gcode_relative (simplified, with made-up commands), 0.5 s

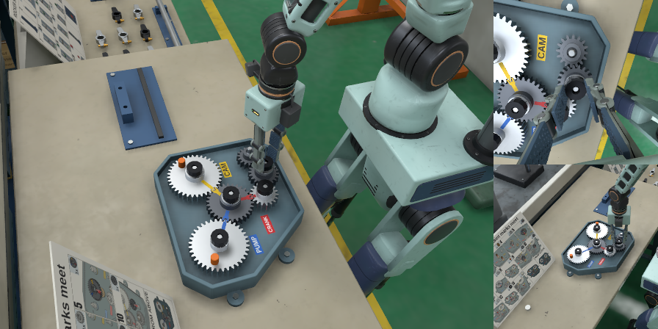R 299 -32 101, 0 0 -100, -91 -41 1, 31. Base. Camera 605 551 828, -27 -60 -75, -94 34 7

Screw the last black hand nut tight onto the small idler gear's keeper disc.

G91 G1 X0.0 Y0.0 Z0.0 A0.0 B0.0 C0.0 S46.1
